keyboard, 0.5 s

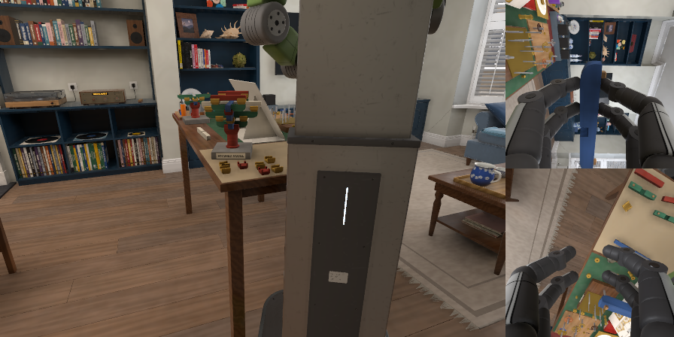R 567 -40 1379, 0 100 0, -70 0 -71, 32, tips 18 -24 147, 18 24 147, -18 24 146, -18 -24 147. L 319 16 1397, -30 0 95, 0 -100 0, 18, tips 18 17 146, 18 -17 146, -18 -18 146, -18 17 146. Base. Camera 1158, 0 33 94, 100 1 0

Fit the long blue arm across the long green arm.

R> a56 w44 q37 x1 L> x15
